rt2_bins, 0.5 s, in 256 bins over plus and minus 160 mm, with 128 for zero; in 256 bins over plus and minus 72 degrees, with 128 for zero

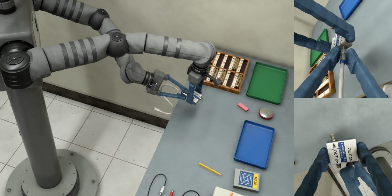R 718 -220 925, -3 3 -100, -72 -70 0, 54. L 682 -198 919, 88 -28 -39, -46 -24 -85, 10. Camera 243 -1366 2241, 15 66 -74, 98 -21 2

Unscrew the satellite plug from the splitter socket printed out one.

0 128 128 128 128 128 128 165 127 127 127 70 186 124 240
